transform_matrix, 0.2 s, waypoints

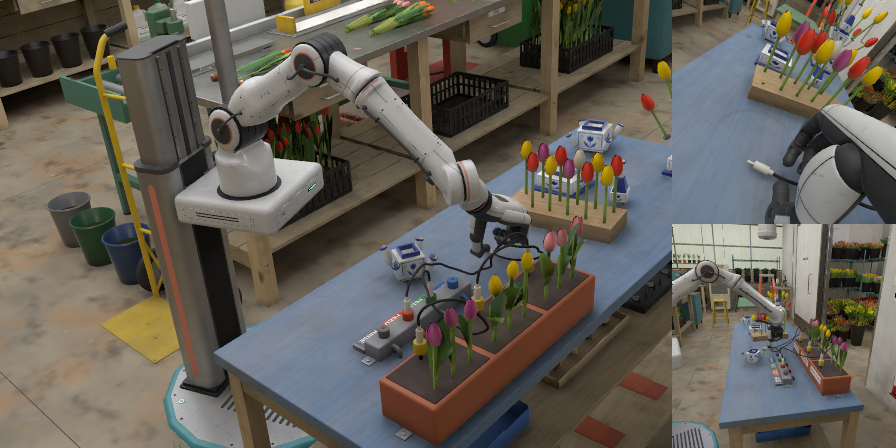R 714 11 28, -10 11 -99, 51 86 4, 12, tips 24 43 155, 25 90 156, 9 62 105, -14 57 94, -30 55 85. Base. Camera 1178 -1551 997, -43 77 -47, 89 44 -11
matrix: -0.852 0.513 -0.101 0.714 0.503 0.857 0.111 0.011 0.144 0.044 -0.989 0.028; gripper: 0.012; thumb: 0.024 0.043 0.155; index: 0.025 0.090 0.156; middle: 0.009 0.062 0.105; ring: -0.014 0.057 0.094; little: -0.030 0.055 0.085
base: 0.000 0.000 0.000

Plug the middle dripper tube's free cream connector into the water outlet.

matrix: -0.862 0.498 -0.096 0.708 0.489 0.866 0.101 0.019 0.133 0.040 -0.990 0.021; gripper: 0.011; index: 0.025 0.091 0.156; little: -0.030 0.055 0.084
